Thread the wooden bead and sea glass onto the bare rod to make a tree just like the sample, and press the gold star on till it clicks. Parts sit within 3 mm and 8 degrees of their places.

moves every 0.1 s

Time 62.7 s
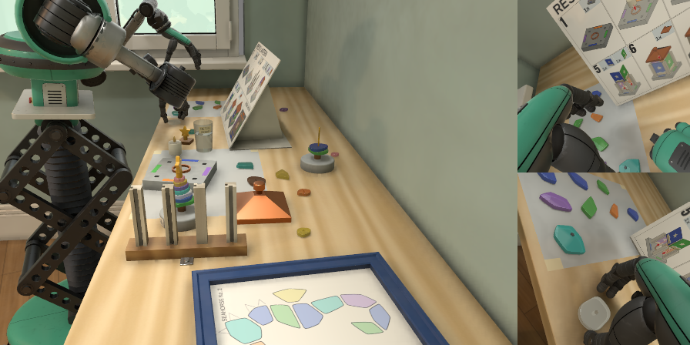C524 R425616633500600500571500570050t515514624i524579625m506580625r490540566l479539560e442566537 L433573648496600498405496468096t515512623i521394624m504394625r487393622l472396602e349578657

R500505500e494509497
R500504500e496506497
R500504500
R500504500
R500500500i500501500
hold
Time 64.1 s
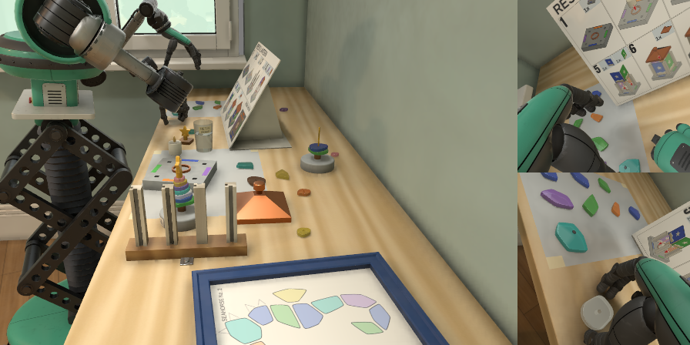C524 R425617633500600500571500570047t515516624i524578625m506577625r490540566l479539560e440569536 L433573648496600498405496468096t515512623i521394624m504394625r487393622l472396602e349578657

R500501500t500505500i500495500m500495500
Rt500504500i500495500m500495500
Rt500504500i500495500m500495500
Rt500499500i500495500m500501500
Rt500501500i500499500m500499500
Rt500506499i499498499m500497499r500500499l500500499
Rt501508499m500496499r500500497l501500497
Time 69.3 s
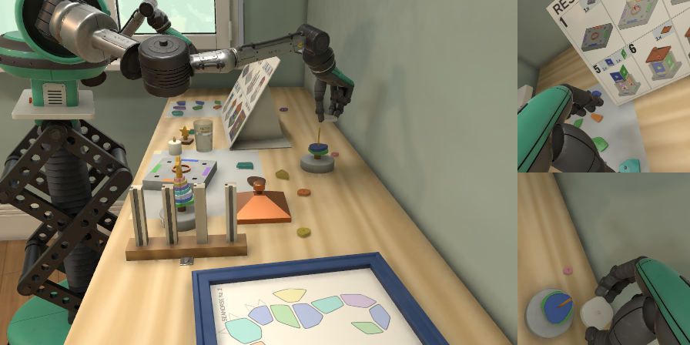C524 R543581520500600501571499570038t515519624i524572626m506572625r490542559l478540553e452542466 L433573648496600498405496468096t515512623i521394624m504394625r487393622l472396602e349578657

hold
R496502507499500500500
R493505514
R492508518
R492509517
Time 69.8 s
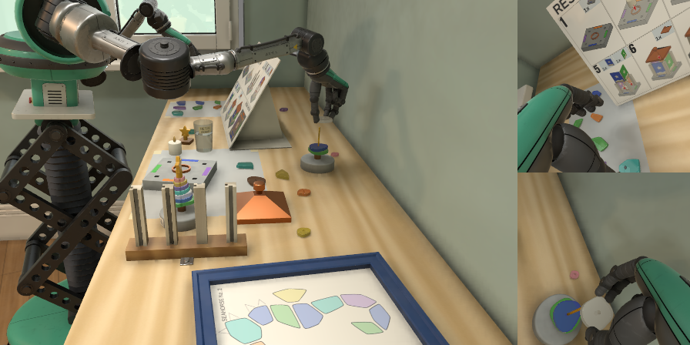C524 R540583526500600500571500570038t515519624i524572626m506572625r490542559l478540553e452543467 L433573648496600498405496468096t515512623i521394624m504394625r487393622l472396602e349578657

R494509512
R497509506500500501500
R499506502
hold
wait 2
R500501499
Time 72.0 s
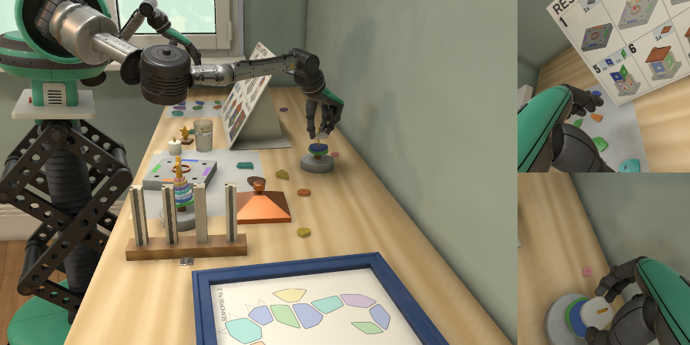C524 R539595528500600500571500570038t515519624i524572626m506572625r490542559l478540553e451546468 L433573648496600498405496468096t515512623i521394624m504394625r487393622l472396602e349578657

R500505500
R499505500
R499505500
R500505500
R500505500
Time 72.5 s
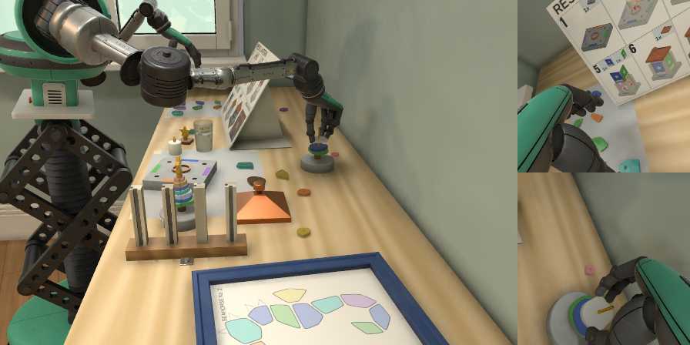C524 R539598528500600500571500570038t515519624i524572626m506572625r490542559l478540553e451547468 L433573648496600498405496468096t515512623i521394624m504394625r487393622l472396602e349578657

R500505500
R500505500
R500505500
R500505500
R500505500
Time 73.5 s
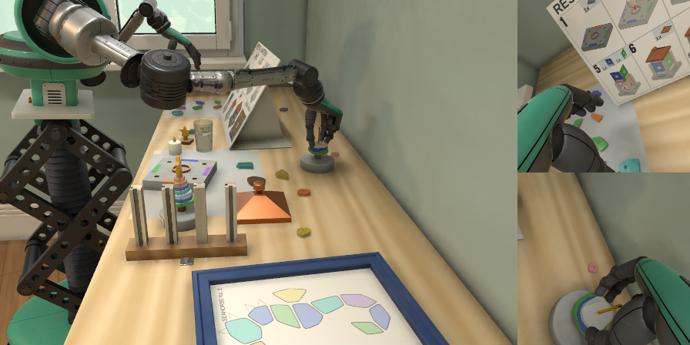C524 R539601529501600500571500571038t515518624i524572625m506572625r490542559l478540553e451549469 L433573648496600498405496468096t515512623i521394624m504394625r487393622l472396602e349578657

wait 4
Rt500503500i500499500m500499500
Rt500499500i500501500m500501500
Rt500499500
Rt500498500i500502500m500502500
Rt500498500i500503500m500503500
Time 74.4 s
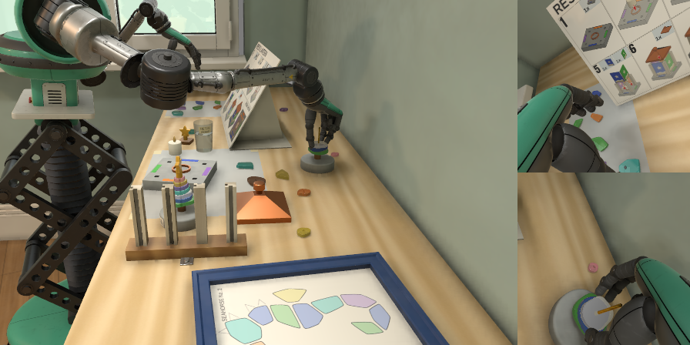C524 R539601529501600500571500570041t515517624i524573626m506573625r490542559l478540553e451549469 L433573648496600498405496468096t515512623i521394624m504394625r487393622l472396602e349578657

Rt500496500i500504500m500505500
Ri500506500m500508500r500499503l500499502
Rt500498500m500506500r500498503l501498503
Rm500502500r500498504l501498503
Rr500499503l501499502
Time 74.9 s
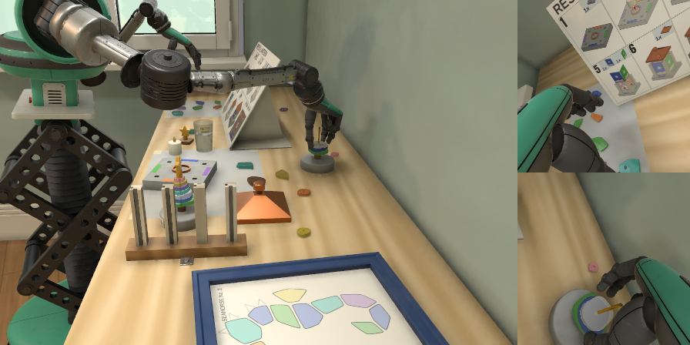C524 R539601528500600500571500570052t515513624i524580626m506581625r490540562l479538556e451549469 L433573648496600498405496468096t515512623i521394624m504394625r487393622l472396602e349578657

Rl500500502
Rr500500502
Rl500500501
Rr500500502l500500501
Rr500501501
R500492499l500501501
R500481499
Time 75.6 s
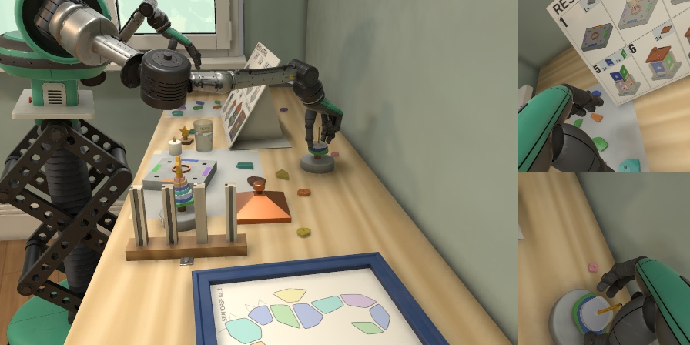C524 R539600528500600500571500570052t515513624i524580626m506581625r490540566l479539559e451548469 L433573648496600498405496468096t515512623i521394624m504394625r487393622l472396602e349578657

R500469500
R500462501
R500463500
R500468500
R500480500
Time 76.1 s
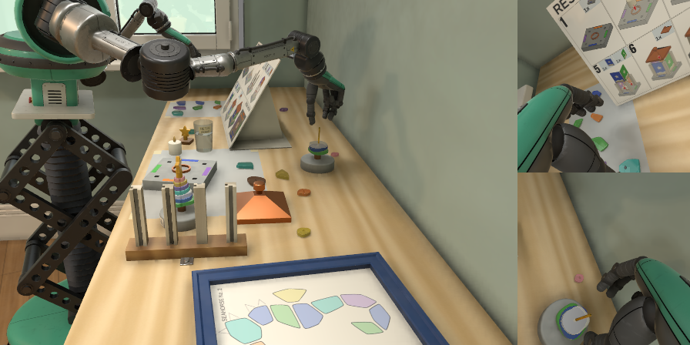C524 R539583528501600500571500570052t515513624i524580626m506580625r490540566l479539559e452543467 L433573648496600498405496468096t515512623i521394624m504394625r487393622l472396602e349578657

R500492500
hold
hold
hold
Rt500496501i498505501m499492497
Rt500488501i496514501m499475485
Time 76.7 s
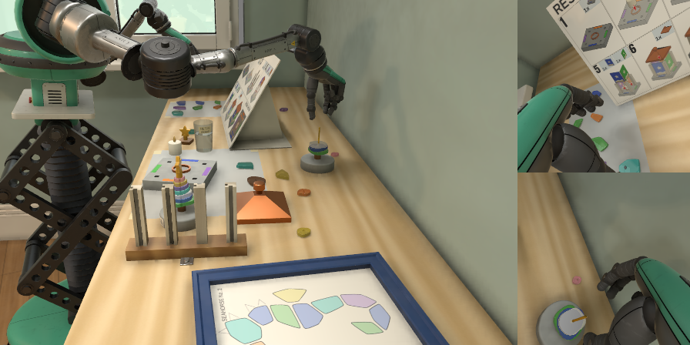C524 R539581528500600500571500571054t514510625i523584626m506575623r490540566l479539559e452543467 L433573648496600498405496468096t515512623i521394624m504394625r487393622l472396602e349578657

Rt500480500i494521499m499466465
Rt501480498i494519497m500475458
Ri495510497m501489468
Rm501497488
Rm501500495
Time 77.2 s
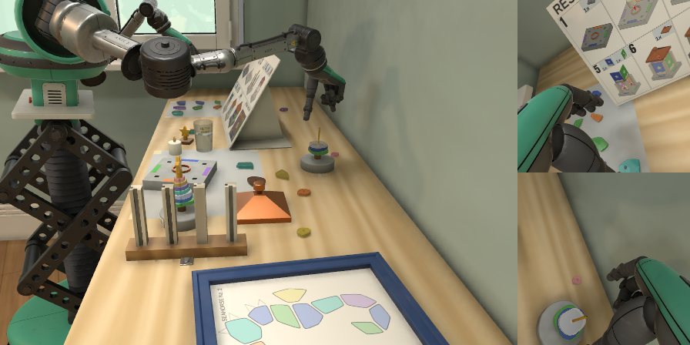C524 R539581528500600500571500571071t515488623i515605624m506543576r490540566l479539559e452543467 L433573648496600498405496468096t515512623i521394624m504394625r487393622l472396602e349578657

hold
hold
Rm500500499
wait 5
R489492504500499500500t500501500i500496501
R478485508500498500500t500506502i500488502
R467477512500496500500t500511501i500483497
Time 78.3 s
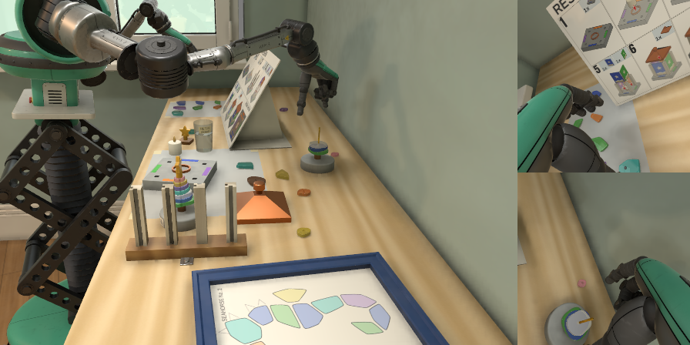C524 R533577531501600500570500572063t515491624i515596625m506544575r490540566l479539559e451542465 L433573648496600498405496468096t515512623i521394624m504394625r487393622l472396602e349578657

R460473515500495501500t500514500i500486494
R456471517500495501500t500511498i500489487
R455472518500495501500t500509493i501490486e492488486
R455474519500494501500t500511486i500496493
R454475520500494501500t500510485i500497496
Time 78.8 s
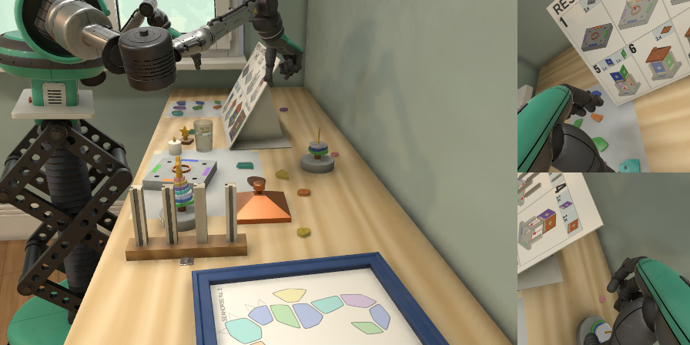C524 R510563540501600500562500578034t516512614i516579610m506544574r490540566l479539559e446537457 L433573648496600498405496468096t515512623i521394624m504394625r487393622l472396602e349578657

R453478522500494501500t499504491i500499498
R452481523500494501500t500501498i500501500
R452484525501494501500t500502500i501498498m500500498r500500499l500500499
R452487526501494501500t500502498i500499499m500499500r500500501l501500500
R452491527500494501500t500502498m500500501r500500501l500500501
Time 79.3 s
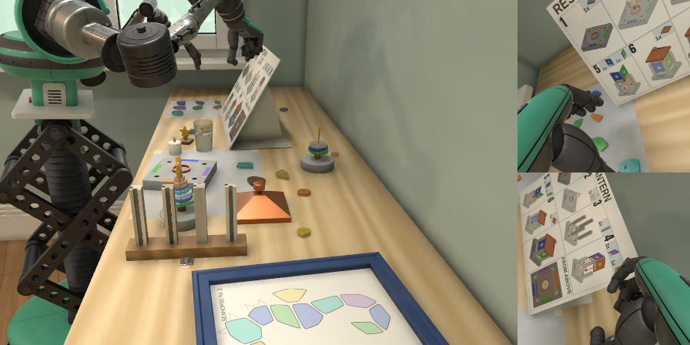C524 R485555553501600500554500584028t516517608i516576607m506543574r490540566l479539559e446535457 L433573648496600498405496468096t515512623i521394624m504394625r487393622l472396602e349578657

R452494528500495501500m500500501l500500501
R452497529500495501500
R452499529500494501500e514502520
R453503530500494500500e516503524
R455508532500494500500e517506530
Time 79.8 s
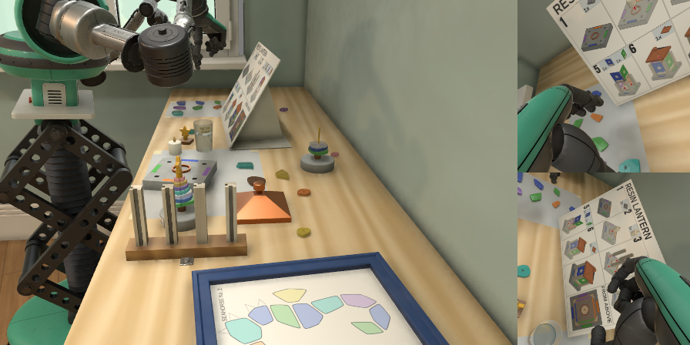C524 R460555568501600500545500589028t516517607i516576607m506544575r490540566l479539560e453537466 L433573648496600498405496468096t515512623i521394624m504394625r487393622l472396602e349578657

R459516533500494500500
R464523533500493500500
R471533532500493501500
R478539530501493501500
R486545527501494500500
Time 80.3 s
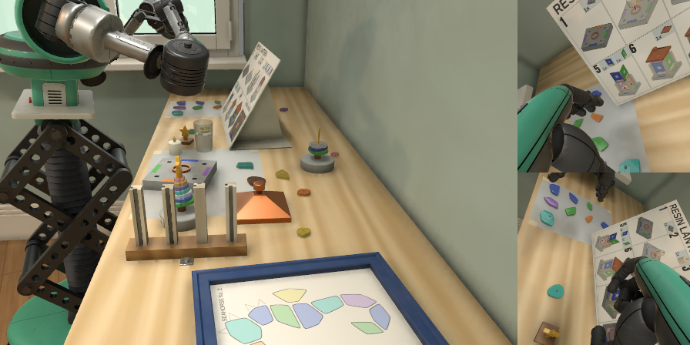C524 R445570585500600500534501594028t516517607i516577607m506544575r490540566l479539560e459545483 L433573648496600498405496468096t515512623i521394624m504394625r487393622l472396602e349578657

R493548525501494500500
R498550523501494500500
R502551521501494500500
R503550520501495499500e494517510
R503546518500496499500
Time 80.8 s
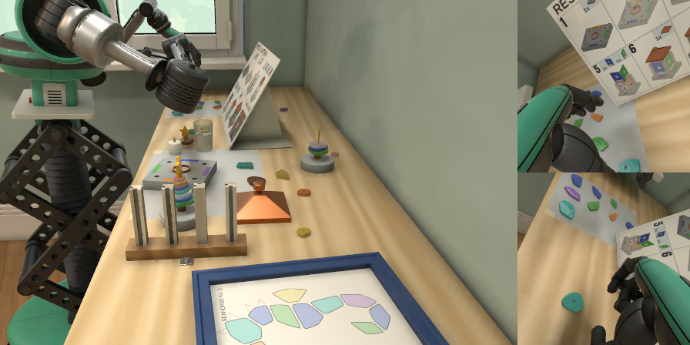C524 R444596597500600500524500597028t516517607i516577607m506544575r490540566l479539560e456557490 L433573648496600498405496468096t515512623i521394624m504394625r487393622l472396602e349578657

R502536514500497500500
R502525510501497500500
R502513504
R501504501
hold
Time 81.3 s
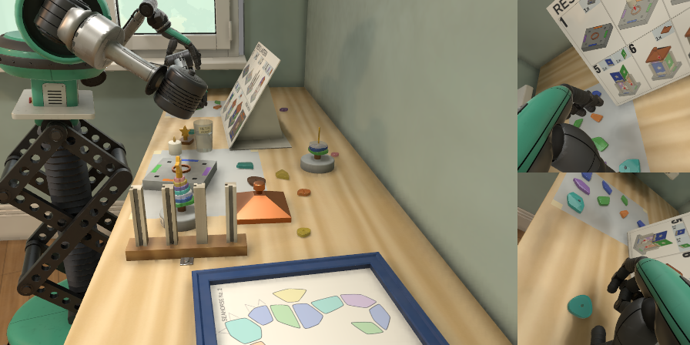C524 R445605601500600500521500598028t516517607i516577607m506544575r490540566l479539560e454561493 L433573648496600498405496468096t515512623i521394624m504394625r487393622l472396602e349578657

hold
R500508504t500499500i500501500
R500517508
R499525510
R499527509
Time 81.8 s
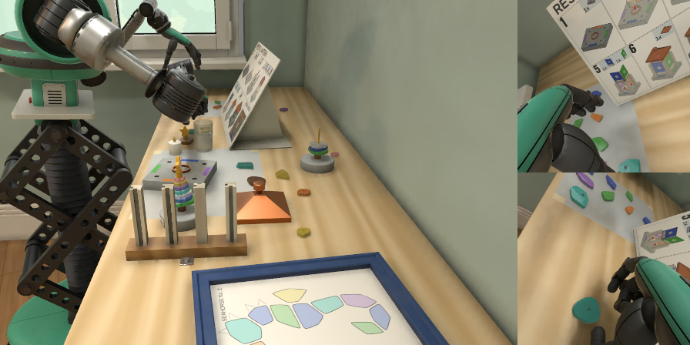C524 R445613604500600500521500598029t516516607i516577607m506544575r490540566l479539560e453564496 L433573648496600498405496468096t515512623i521394624m504394625r487393622l472396602e349578657

R499523506
R500517502500501499500
R500509500
hold
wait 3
R500501500
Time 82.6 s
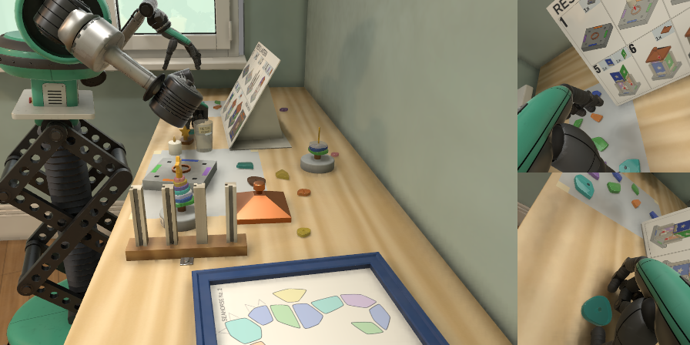C524 R445619605500600500522500598029t516516607i516577607m506544575r490540566l479539560e451567497 L433573648496600498405496468096t515512623i521394624m504394625r487393622l472396602e349578657

R499503500500499500500
R499505500
R500505499
R500505499
R500505500
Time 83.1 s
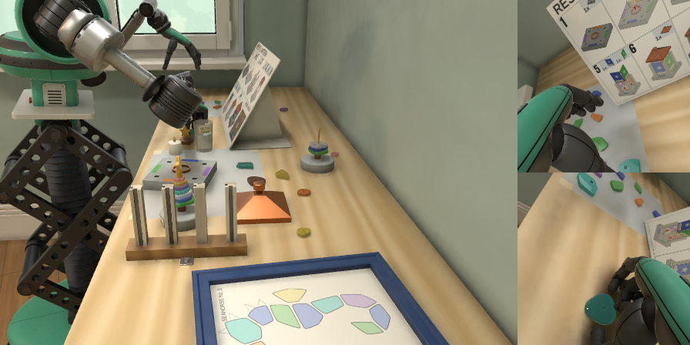C524 R444621605500600500521500598029t516516607i516577607m506544575r490540566l479539560e450567497 L433573648496600498405496468096t515512623i521394624m504394625r487393622l472396602e349578657

R500500500
hold
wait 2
Ri500500501
hold
Rt501502500i500498501
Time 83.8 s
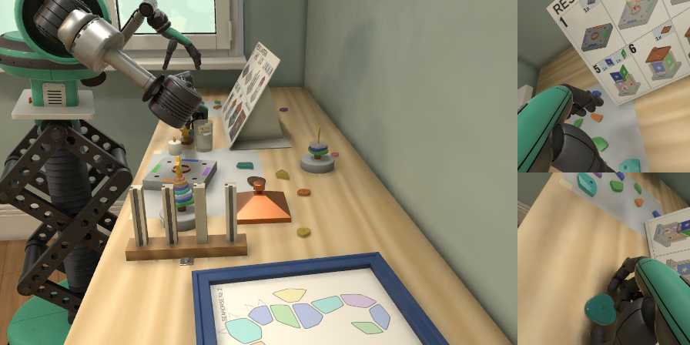C524 R444621605500600500521500598029t516516607i516577608m506544575r490540566l479539560e450567497 L433573648496600498405496468096t515512623i521394624m504394625r487393622l472396602e349578657

R499500499t501505499i500495500
R499500499500500501500
R499500499t501504500i501495500
Rt500503500i500495500
Rt500502500i500495500
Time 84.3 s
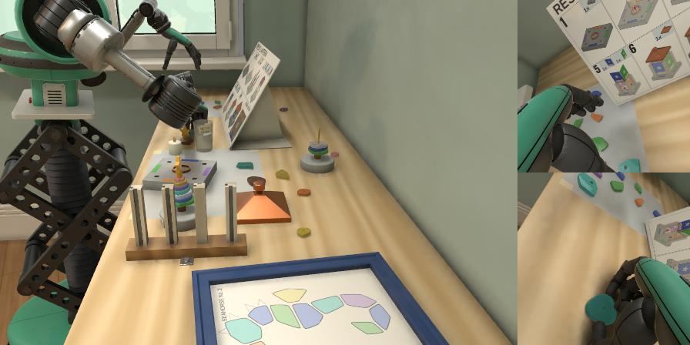C524 R444621605499600500521500598020t517522607i517570608m506544575r490540566l479539560e450568497 L433573648496600498405496468096t515512623i521394624m504394625r487393622l472396602e349578657

Rt499498500i500499500
Rt500500499i500498499m500500498r500500498l500500499
Rt500502499i500497498m500500497r500500497l501500497
Rt501505499i501496499m500500497
R500496500m500500497r500500497l501500497
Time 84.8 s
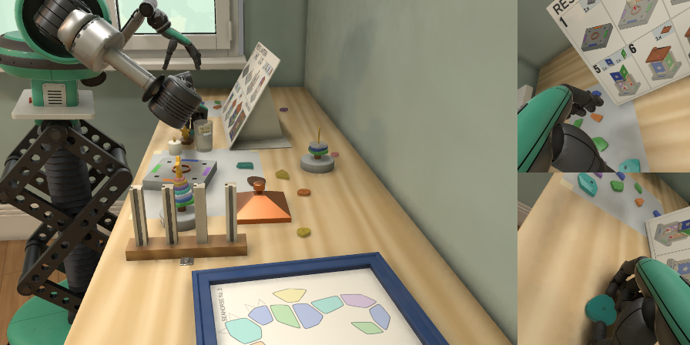C524 R444621605499600500521500598019t517522606i517569607m506544571r491540564l479539557e450568497 L433573648496600498405496468096t515512623i521394624m504394625r487393622l472396602e349578657

R500490500m500500497r500500497
R500481500i500496499m500500497l500500498
R500472499m500500497r499500497l500500498
R500462492
R499454484500501500500m500500497r500501498l500501498
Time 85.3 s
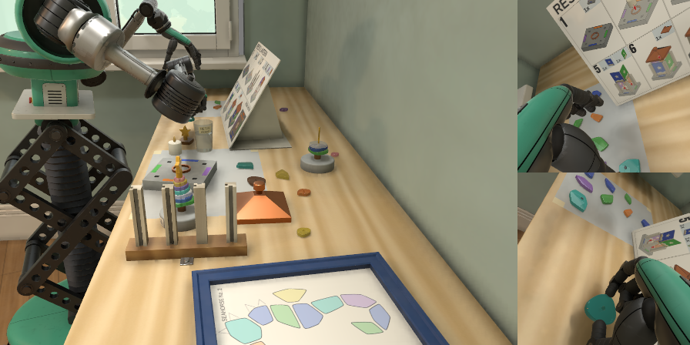C524 R444607603500600500521500598019t517523606i517570608m506544567r490540559l479539554e453564496 L433573648496600498405496468096t515512623i521394624m504394625r487393622l472396602e349578657

R499451476500502500500
R499452471500502500500e508478476
R501453467500502500500i501495498m500501499r499501499l500501499e506475473
R505455466499502500500
R514461464499503501500
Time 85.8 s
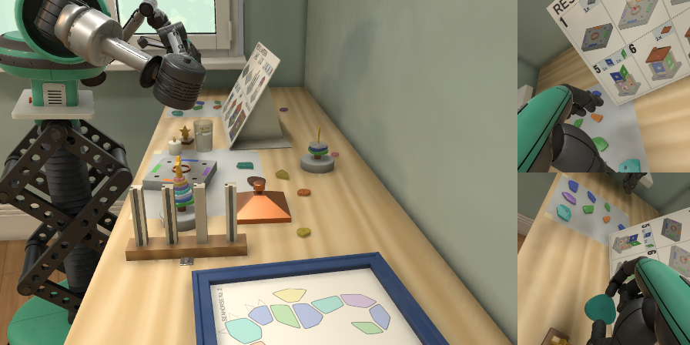C524 R445583587501600501525499597019t517523607i517569608m506545564r490542558l478541552e456553483 L433573648496600498405496468096t515512623i521394624m504394625r487393622l472396602e349578657

R523467462499503501500
R532475461
R538482461500502501500
R543489463500503501500
R545494466
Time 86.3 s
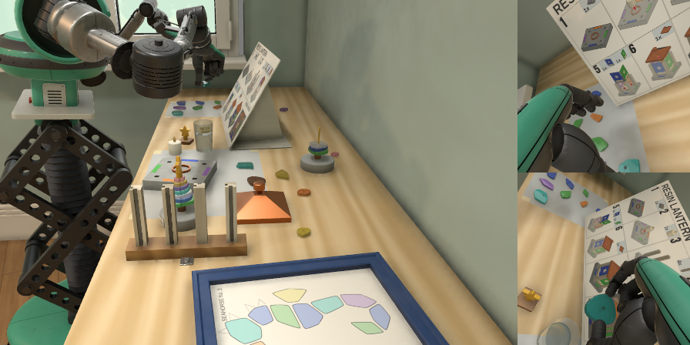C524 R463573567500600501530499595019t517523607i517569608m506545564r490542558l478541552e449542462 L433573648496600498405496468096t515512623i521394624m504394625r487393622l472396602e349578657

R546498468499502500500
R547500468499503500500
R548501468
R548501469500502500500
R548503470500502499500
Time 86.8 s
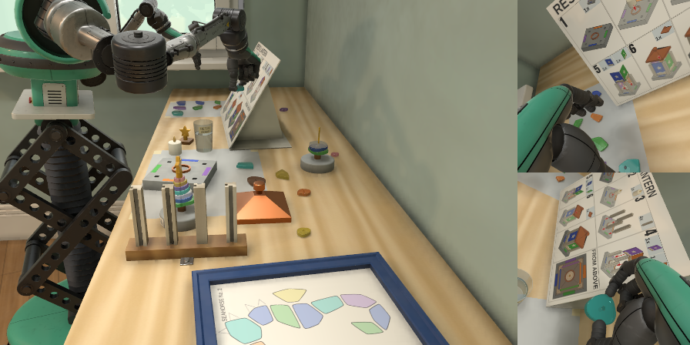C524 R488573550500600501533500594019t517523607i517569608m506545564r490542558l478541552e443538454 L433573648496600498405496468096t515512623i521394624m504394625r487393622l472396602e349578657

R548505471500503499500e500496499
R549506472
R549507473500502500500
R549509474500502500500
R549510475499503499500
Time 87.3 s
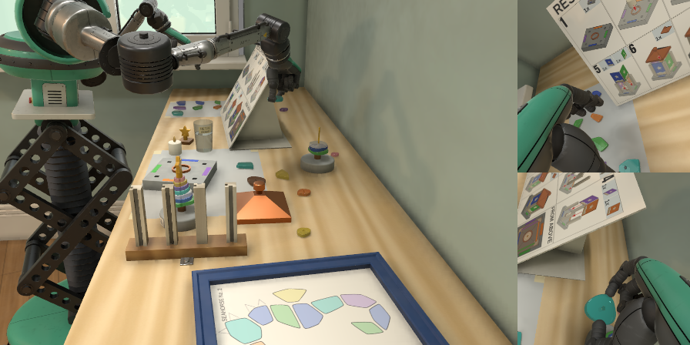C524 R514577535500600501537499593019t517523607i517569608m506545564r490542558l478541552e445538456 L433573648496600498405496468096t515512623i521394624m504394625r487393622l472396602e349578657

R550511477
R550512478500502499500
R548513480500502499500
R545513481499502499500
R536510485499502499500
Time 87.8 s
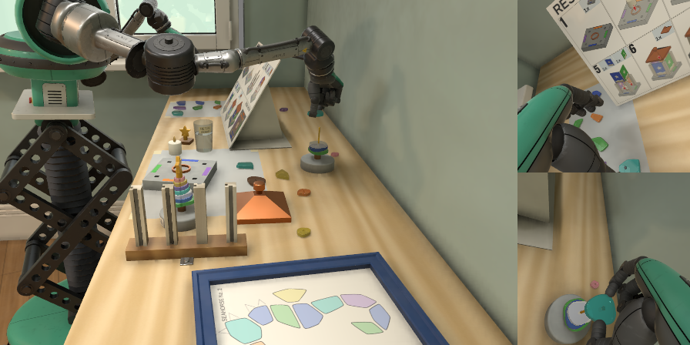C524 R539584524499600501540500592019t517523607i517569608m506545564r490542558l478541552e454541469 L433573648496600498405496468096t515512623i521394624m504394625r487393622l472396602e349578657

R526507489
R514503495
hold
R500499500
hold
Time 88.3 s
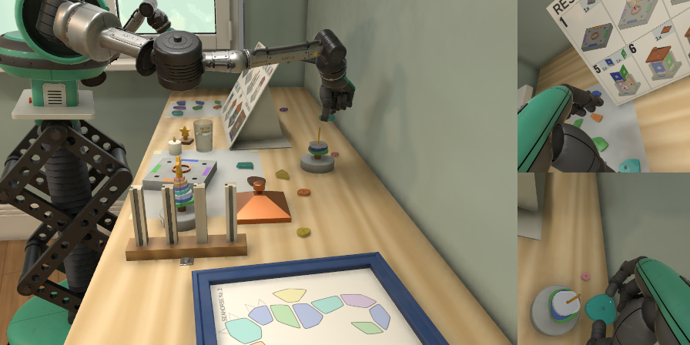C524 R544585522500600500541500591019t517523607i517569608m506545564r490542558l478541552e457541475 L433573648496600498405496468096t515512623i521394624m504394625r487393622l472396602e349578657

R499500501
R497503506
R493506511
R492508514
R492509513e498502497
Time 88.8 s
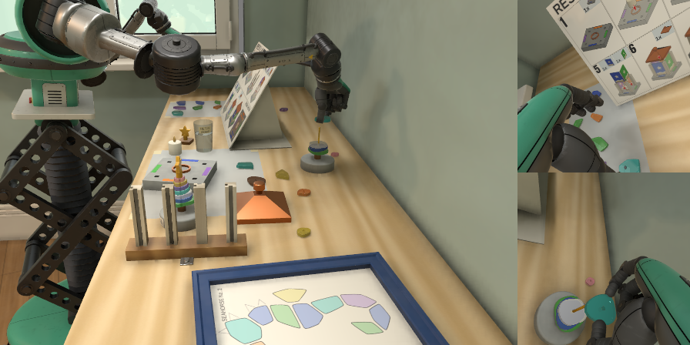C524 R542588526500600500541500591019t517523607i517569608m506545564r490542558l478541552e456542474 L433573648496600498405496468096t515512623i521394624m504394625r487393622l472396602e349578657

R494511509
R498509504
R499506502
hold
hold
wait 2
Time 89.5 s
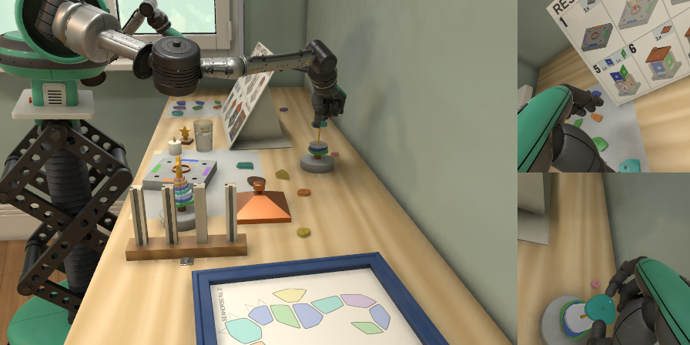C524 R540591528500600500541500591019t517523607i517569608m506545564r490542558l478541552e456543474 L433573648496600498405496468096t515512623i521394624m504394625r487393622l472396602e349578657

hold
R500502500
R500504500500500501500
R500505500
R500505500
R500505500
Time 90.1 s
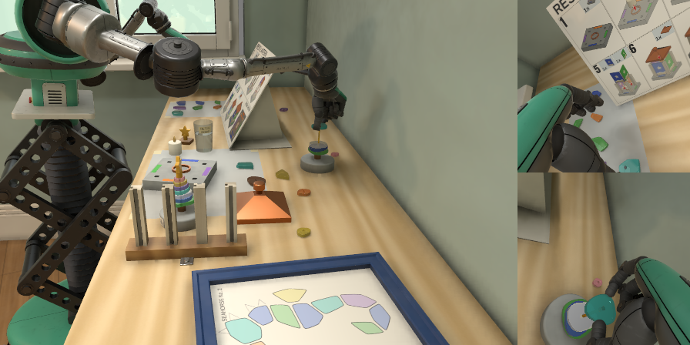C524 R540593528499600500541500591019t517523607i517569608m506545564r490542558l478541552e456544475 L433573648496600498405496468096t515512623i521394624m504394625r487393622l472396602e349578657

R500505500
R499505500
R499505500
R500504500
R500504500
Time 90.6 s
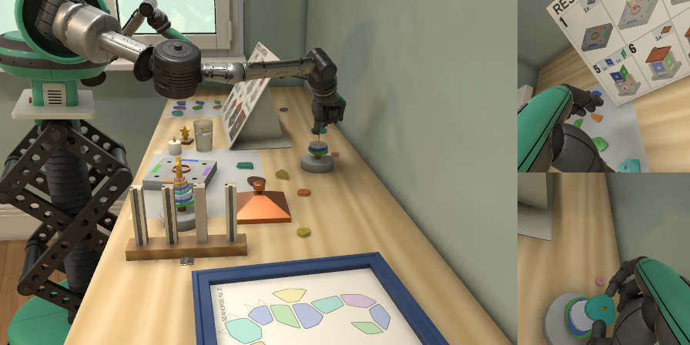C524 R540596528500600500541500591019t517523607i517569608m506545564r490542558l478541552e456545475 L433573648496600498405496468096t515512623i521394624m504394625r487393622l472396602e349578657

R500505500
R500505500
R500505500
R500505500
R500505500
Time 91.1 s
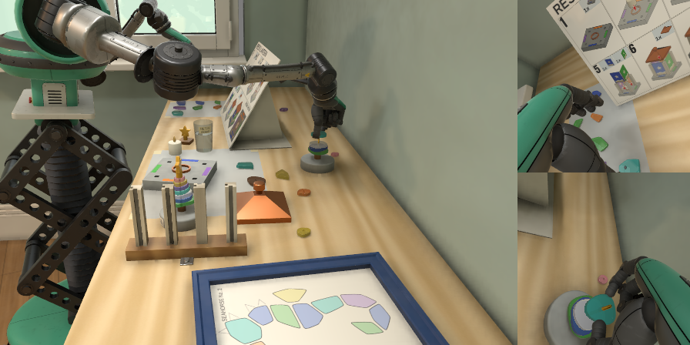C524 R540599528499600500541500591019t517523607i517569608m506545564r490542558l478541552e456546476 L433573648496600498405496468096t515512623i521394624m504394625r487393622l472396602e349578657

R500505500
R499505500
R499505500t499502499i501495499r500501499
R500505500
R500505500
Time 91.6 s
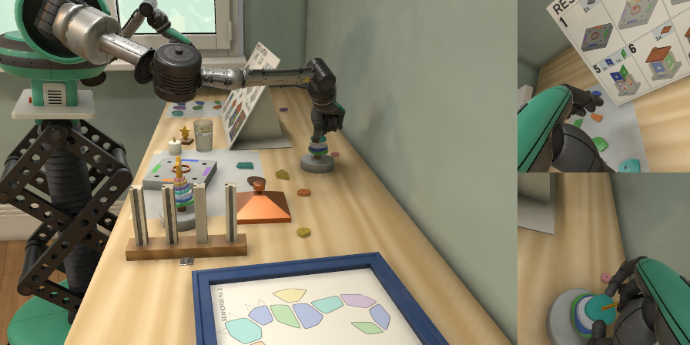C524 R540602528500600500541500591019t517523607i517569608m506545564r490542557l478541552e456547476 L433573648496600498405496468096t515512623i521394624m504394625r487393622l472396602e349578657

R500504500
R500504500
R500505500
R499505500
R499505500
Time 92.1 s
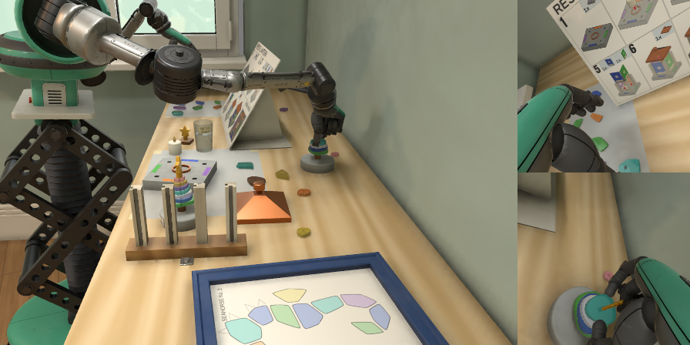C524 R540604528500600500541500591019t517523606i517569608m506545564r490543557l478541552e456548477 L433573648496600498405496468096t515512623i521394624m504394625r487393622l472396602e349578657

R499507500
R500500500
hold
hold
hold
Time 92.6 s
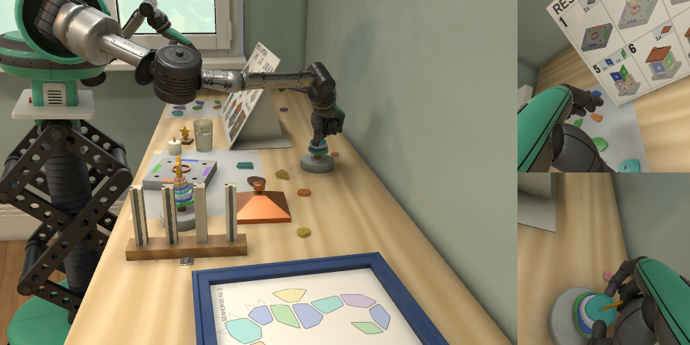C524 R540604528500600500541500591019t517523606i517569608m506545564r490543557l478541552e456548477 L433573648496600498405496468096t515512623i521394624m504394625r487393622l472396602e349578657

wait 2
Ri500497499
Rt500501500i500499500
Rt500499500i500501500
R500500500t500498500i500501500
Rt500497500i500502500
Rt500497500i500502500
Rt499494501i499507500m500499502r500500502l500500502
Rt499496500m500499505r500498504
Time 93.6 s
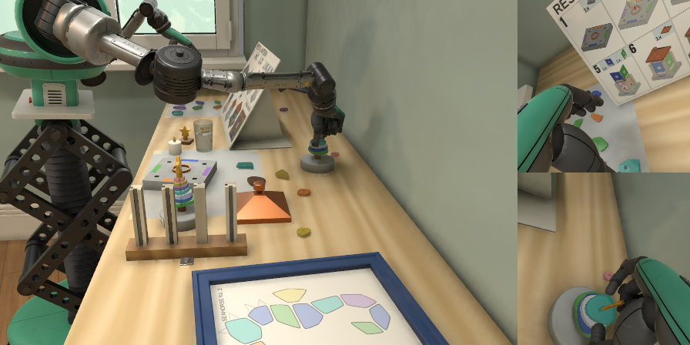C524 R540604528499600500541500591026t517518607i517574608m506544565r490543558l478541552e456548477 L433573648496600498405496468096t515512623i521394624m504394625r487393622l472396602e349578657

Rm500500506r500500504l501498505
Ri500501500m500500506r500499506l501498504
Rm500500505r500499505l500500503
Rl500500502
Rl500500502
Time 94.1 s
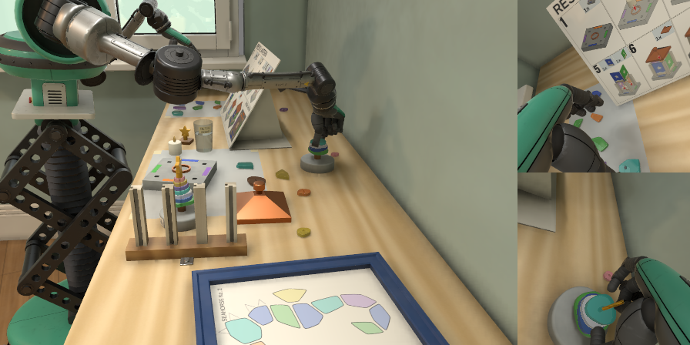C524 R540604528500600500541500591030t516516607i516578608m506544574r490540566l478539559e456548477 L433573648496600498405496468096t515512623i521394624m504394625r487393622l472396602e349578657

hold
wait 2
Li499500500m500510500r500504501
Li497500500m500534493r500524499l501512505
Li495500500m501554471r501558481l505543504
Li495500500m502548457r502558455l507562480
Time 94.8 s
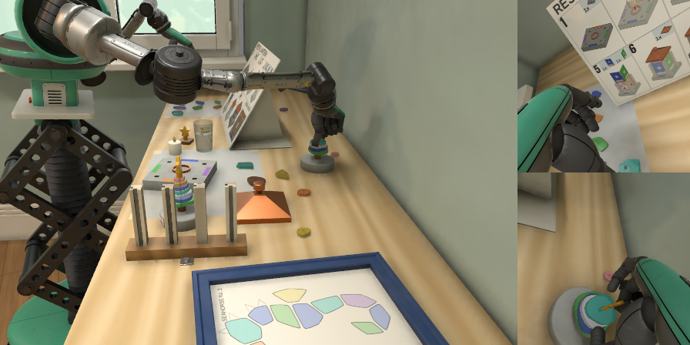C524 R540604528500600500541500591030t516516607i516578608m506544574r490540566l478539559e456548477 L433573648496600498405496468078t515512623i517395624m505442606r488440612l475427609e349578657

Lm502525463r503536451l505548456
Ll503520459
Lm500502493
Lm500500495r500500497l500499492
Lr500500498
